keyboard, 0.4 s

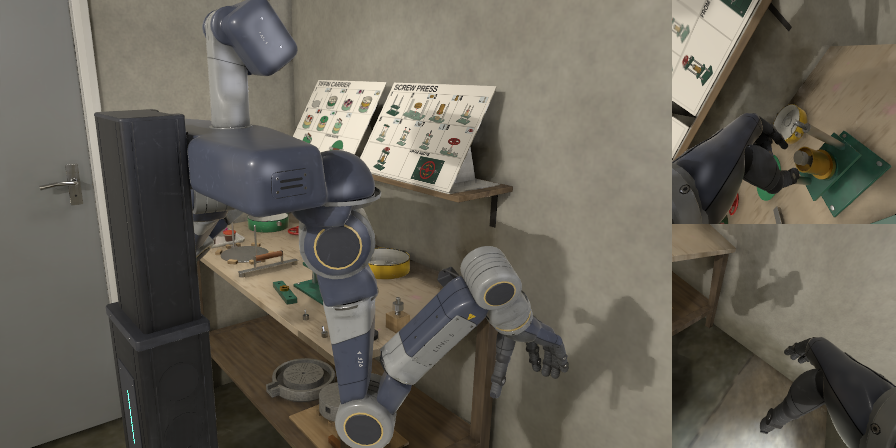R 292 493 789, 0 100 0, 80 0 60, 96, tips 15 -12 123, 21 106 124, 4 106 125, -13 107 122, -28 104 102. L -46 458 1530, 3 97 24, -92 11 -37, 21, tips 16 -21 125, 16 -69 126, 7 -44 64, -10 -42 57, -22 -42 52. Base. Camera 656, 0 28 96, 100 1 0

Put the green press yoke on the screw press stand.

L> a65 f28 s12 k6 z10 thumb 0 1 0 index 0 -3 0 middle -1 1 6 ring 0 -1 6 little 1 2 3
